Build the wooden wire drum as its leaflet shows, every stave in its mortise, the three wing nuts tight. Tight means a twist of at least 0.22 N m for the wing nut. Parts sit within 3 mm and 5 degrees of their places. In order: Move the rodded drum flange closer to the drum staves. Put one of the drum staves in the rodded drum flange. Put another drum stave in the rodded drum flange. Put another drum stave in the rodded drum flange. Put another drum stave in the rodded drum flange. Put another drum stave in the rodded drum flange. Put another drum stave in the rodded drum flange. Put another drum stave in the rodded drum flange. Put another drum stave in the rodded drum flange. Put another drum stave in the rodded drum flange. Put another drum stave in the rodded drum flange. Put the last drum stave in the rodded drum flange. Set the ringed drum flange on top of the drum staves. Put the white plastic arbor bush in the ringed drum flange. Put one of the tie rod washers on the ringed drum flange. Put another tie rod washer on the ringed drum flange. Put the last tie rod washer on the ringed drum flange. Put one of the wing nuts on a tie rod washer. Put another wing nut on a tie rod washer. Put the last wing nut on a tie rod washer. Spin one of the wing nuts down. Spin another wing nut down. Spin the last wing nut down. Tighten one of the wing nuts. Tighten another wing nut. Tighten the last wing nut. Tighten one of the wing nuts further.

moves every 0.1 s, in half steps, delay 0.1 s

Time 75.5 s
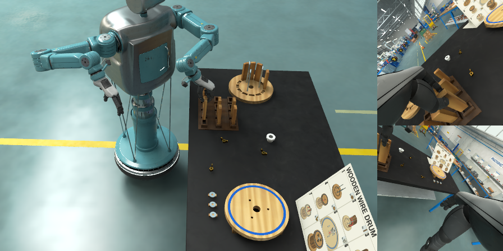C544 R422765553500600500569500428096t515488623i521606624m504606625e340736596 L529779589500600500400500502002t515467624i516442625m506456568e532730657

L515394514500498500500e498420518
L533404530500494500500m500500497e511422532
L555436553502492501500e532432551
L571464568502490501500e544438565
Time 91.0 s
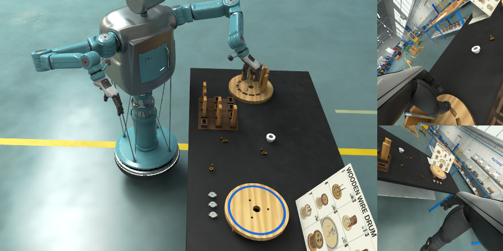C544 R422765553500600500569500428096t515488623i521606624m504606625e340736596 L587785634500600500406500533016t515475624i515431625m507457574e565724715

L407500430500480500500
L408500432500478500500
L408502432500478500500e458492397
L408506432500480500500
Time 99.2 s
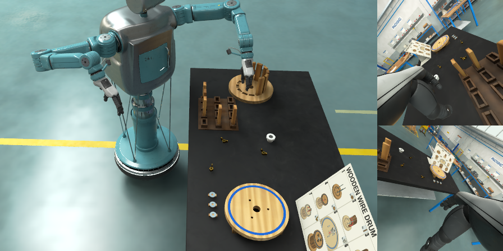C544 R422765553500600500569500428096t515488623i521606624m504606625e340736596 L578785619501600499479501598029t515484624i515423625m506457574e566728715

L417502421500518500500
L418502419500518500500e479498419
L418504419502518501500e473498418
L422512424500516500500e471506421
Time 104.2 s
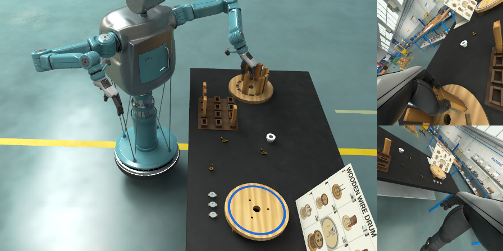C544 R422765553500600500569500428096t515488623i521606624m504606625e340736596 L589793651500600500417500556015t515474624i516433625m506455563e564728736

L500512500
L500514500
L500510500
hold
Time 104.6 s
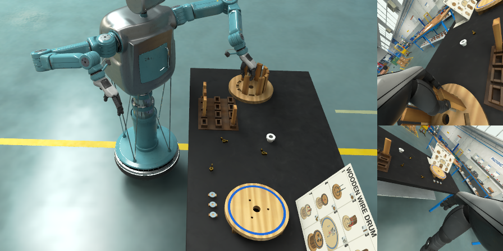C544 R422765553500600500569500428096t515488623i521606624m504606625e340736596 L589795651500600500417500556015t515474624i516433625m506455563e564729736

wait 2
Lt501493499i501507499
Lt499500500i500501500
Lt500501500i500499500
Lt500501500i500499500
Lt500502500i500498500
Lt500503500i500497500
Lt500508500i500492500m500501504
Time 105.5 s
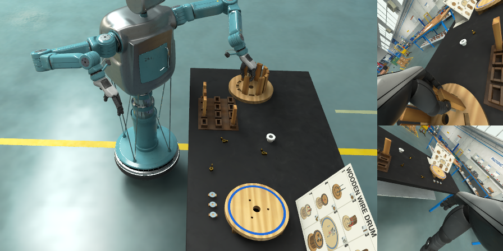C544 R422765553500600500569500428096t515488623i521606624m504606625e340736596 L589795651500600500417500556020t515477625i516429625m506455563e564729736

Lt500506500i499494500m500502507
Lm500502507
Lm500500506
Li500499500m500499504
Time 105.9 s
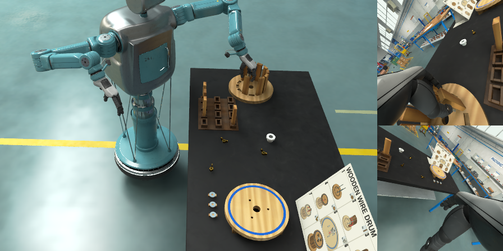C544 R422765553500600500569500428096t515488623i521606624m504606625e340736596 L589795651500600500417500556027t515483625i515423625m506458571e564729736

Lm500499503
L500488500
L498468499
L493456484500496500500
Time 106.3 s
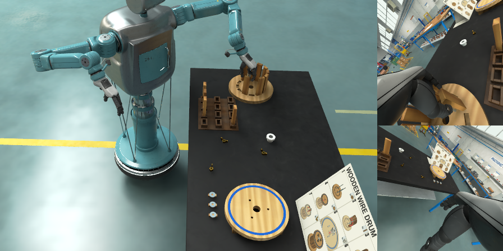C544 R422765553500600500569500428096t515488623i521606624m504606625e340736596 L589794651500600500417500556028t515483625i515423625m506457574e564729736

L484456457500488500500e503468453
L476468429500482500500e505462416
L469482410501476498500
L464492402500474500500
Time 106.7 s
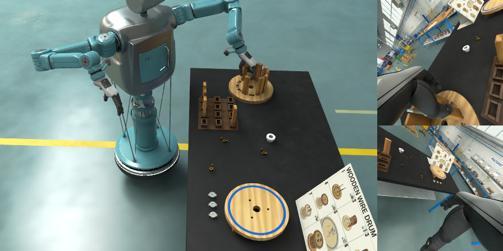C544 R422765553500600500569500428096t515488623i521606624m504606625e340736596 L584786638500600501411500546028t515483625i515423625m506457574e565722721

L463496400500474500500
L463500400498474499500e476490375
L463502400498474499500
L464500398498474499500
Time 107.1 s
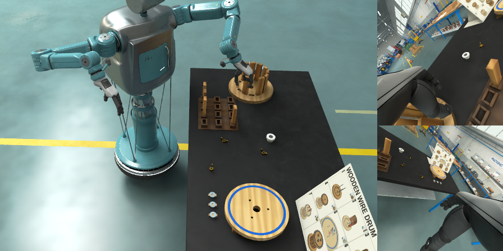C544 R422765553500600500569500428096t515488623i521606624m504606625e340735596 L576785617500600500404500528028t515483625i515423625m506457574e560720695

L464502398500474500500
L463504400500474500500
L464510402498474499500
L471520418499478497500
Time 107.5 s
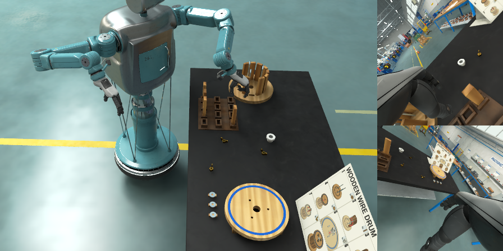C544 R422765553500600500569500428096t515488623i521606624m504606625e340735596 L569786596499600500400499509028t515483625i515423625m506457574e547725671

L480534445499486497500e441530433
L491542473498494499500e470528465
L499542490498498499500e490526486
L501532498
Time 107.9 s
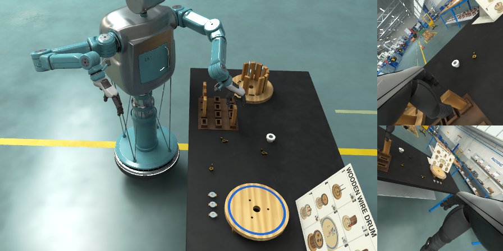C544 R422765553500600500569500428096t515488623i521606624m504606625e340736596 L566794588500600500400500502028t515483625i515423625m506457574e539732661

L502516501
L500504500
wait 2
Lt500495500i500505500
hold
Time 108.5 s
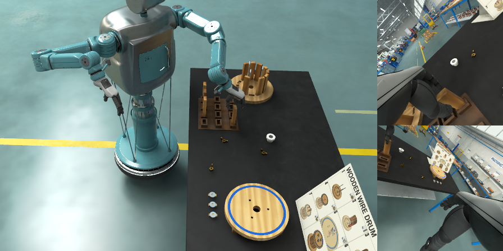C544 R422765553500600500569500428096t515488623i521606624m504606625e340736596 L566796588500600500400500502028t515483625i515423625m506457574e539733661

Lt500495500i500505500
Lt500495500i500505500
Lt500496500i500505500
Lt500495500i500506500
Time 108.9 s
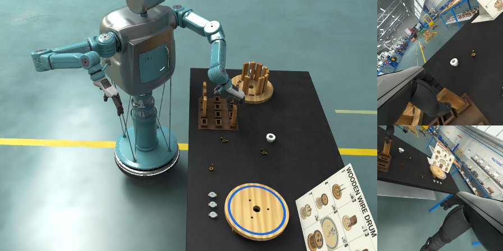C544 R422765553500600500569500428096t515488623i521606624m504606625e340736596 L566796588500600500400500502019t515477625i515429626m506457574e539733661

Lt500495500i500506500
Lt500495500i500506500
Lt500495500i500506500
Lt500495500i500506500
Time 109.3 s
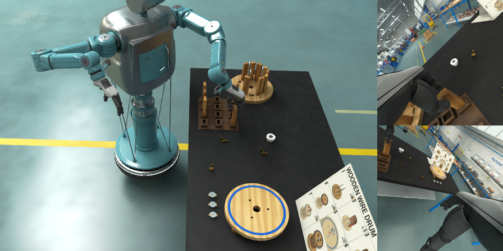C544 R422765553500600500569500428096t515488623i521606624m504606625e340736596 L566796588500600500400500502009t515471625i515436626m506457574e539733661

Lt500495500i501506500
Lt500495500i501506500
Lt500497499i501504499
Lt500491497i501509496m500500498
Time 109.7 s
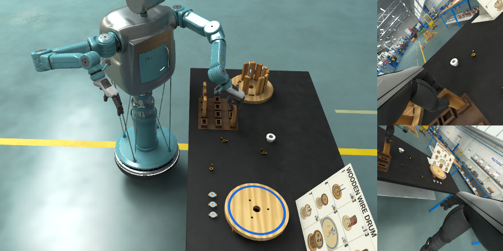C544 R422765553500600500569500428096t515488623i521606624m504606625e340736596 L566796588500600500400500502004t515468625i516441626m506457574e539733661

Lt501486495i502514494m500500497
Lt501485495i502514495m500500497
L500488500t502485495m500500497
L500468500i503514495m500500497
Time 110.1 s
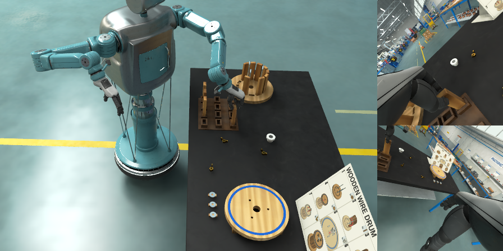C544 R422765553500600500569500428096t515488623i521606624m504606625e340736596 L566796588500600500400500502002t515467624i516442625m506456571e539733661

L506454509500506500500m500500497
L516456524500520500500m500500497
L526466537500530500500
L532478543500536500500i501515494m500500497
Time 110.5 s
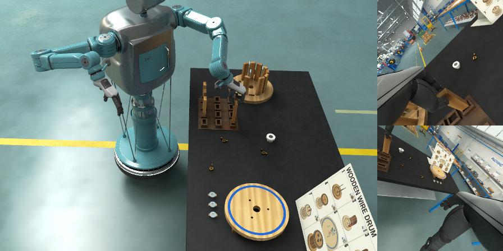C544 R422765552500600500569500428096t515488623i521606624m504606625e340736596 L568788591501600500401501511002t515466624i517442626m506456567e546726669

L532488543501536503500e550476571
L529494544501538503500m500500497
L529496544500538500500
L533498546500536500500
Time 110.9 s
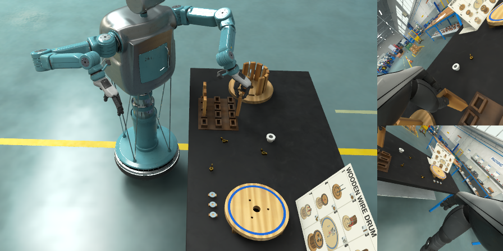C544 R422765553500600500569500428096t515488623i521606624m504606625e340736596 L574786599500600500406500534002t515467624i516442625m506456564e554723680

L531500545500536500500m500499499
L531500545500538500500
L531500545500538500500
L531500545499536502500e520506566
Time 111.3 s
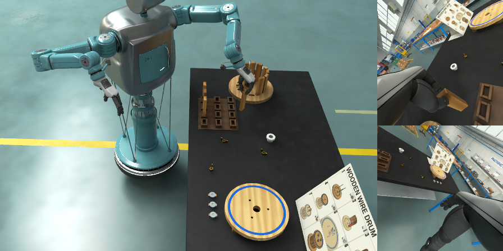C544 R422765553500600500569500428096t515488623i521606624m504606625e340736596 L581785610501600500421501561003t515467624i516442625m506455563e562724699

L531500545501536503500e515504563
L531500545502538501500
L529500544500538500500
L529500544500538500500
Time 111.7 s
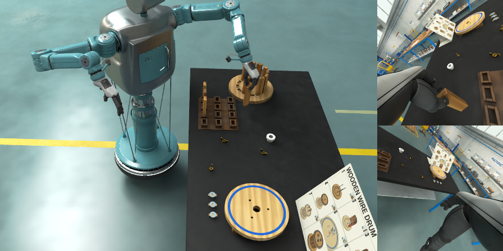C544 R422765553500600500569500428096t515488623i521606624m504606625e340736596 L587785618500600500437500578003t515467624i516442625m506455563e565725709

L530500547500538500500
L528500546500538500500
L528500546500536500500
L525500546500538500500
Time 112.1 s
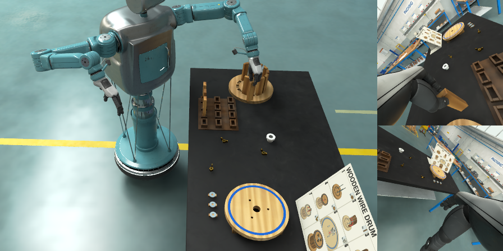C544 R422765553500600500569500428096t515488623i521606624m504606625e340736596 L593785628500600500460500592003t515467624i516442625m506455563e566729720

L522500549500538500500
L517500548502536501500
L513502548500536500500
L507508549500536500500
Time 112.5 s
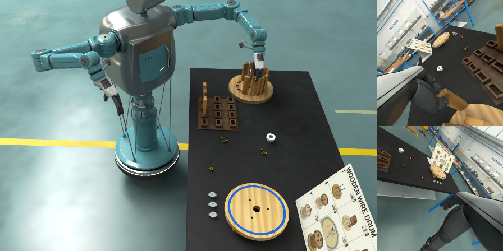C544 R422765553500600500569500428096t515488623i521606624m504606625e340736596 L598785639500600500489500599003t515467624i516442625m506455563e566734728

L504518540500530500500e497512520
L503526525500518500500e499506509
L500524512
L500514504503502499500
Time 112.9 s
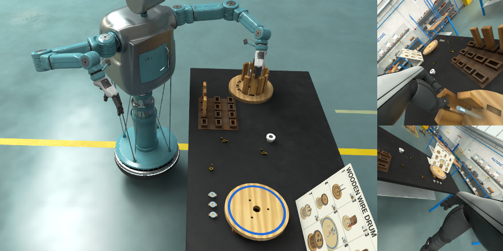C544 R422765553500600500569500428096t515488623i521606624m504606625e340736596 L598789646500600499506501600003t515467624i516442625m506455563e566736731

hold
hold
hold
L502502504497498501500
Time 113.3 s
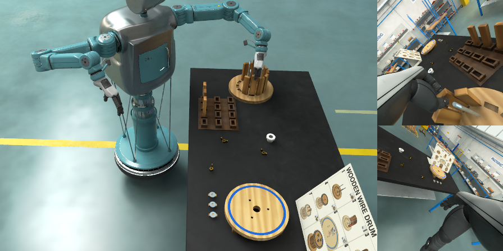C544 R422765553500600500569500428096t515488623i521606624m504606625e340736596 L598790646500600500507500600003t515467624i516442625m506455563e566736730

L505504508494496501500
L503508507t503485495i502514495
L501508503
L500508500
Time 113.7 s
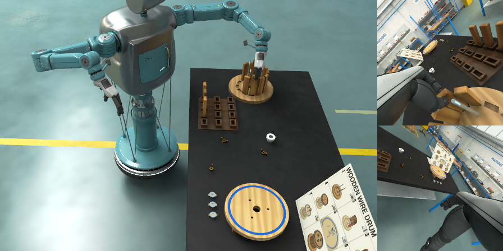C544 R422765553500600500569500428096t515488623i521606624m504606625e340736596 L599791647499600498505502600003t516467624i516442625m506455563e566737732

L500508500
L500508500
L500508500
L500512500
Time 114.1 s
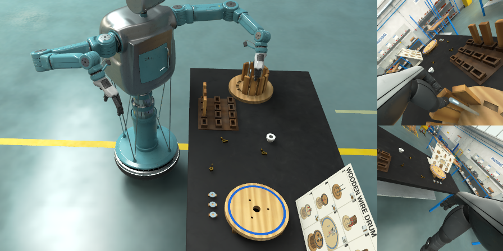C544 R422765553500600500569500428096t515488623i521606624m504606625e340736596 L599793647499600498505502600003t516466624i516442626m506455563e566738732

L500514500
L500512500
hold
hold
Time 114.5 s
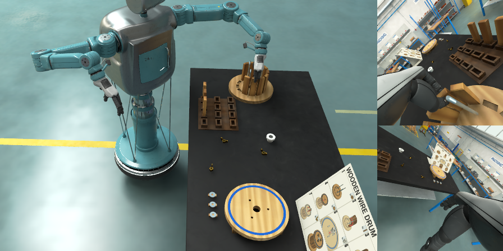C544 R422765553500600500569500428096t515488623i521606624m504606625e340736596 L599795647499600498505502600003t516466624i516442626m506455563e566739732

hold
Lt501493498i501507498
Lt499500500i500501500
Lt500501500i500499500
L500500500t500501500i500499500
Lt501502500i500498500
Lt501502500i500497500
Lt500508500i499491500m500501504
Lt499506500
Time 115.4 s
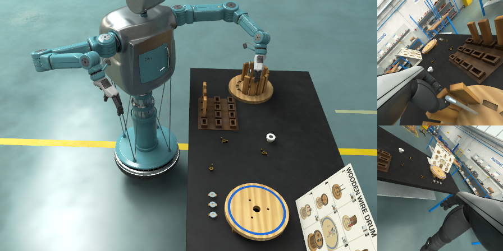C544 R422765553500600500569500428096t515488623i521606624m504606625e340736596 L599795647499600498505502600007t516470624i516439626m506455563e566739732

Lt499504500m500501508
Lm500500505
Lm500499504
Li500501499m500500502
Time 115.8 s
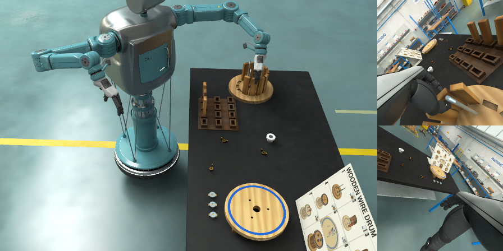C544 R422765553500600500569500428096t515488623i521606624m504606625e340736596 L599795647499600498505502600016t516475624i515431626m507457570e566739732

L500486500m500500502
L500464500m500500502
L493440496500494500500m500500502
L481426488500486500500
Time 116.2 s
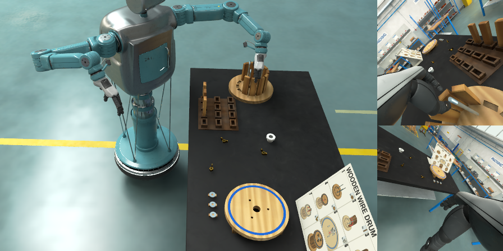C544 R422765553500600500569500428096t515488623i521606624m504606625e340736596 L599792647499600498505502600016t515476625i515431625m507456572e566738732

L466430479500478500500
L452452471500468500500e495466511
L442476464500462500500
L439490462502460501500
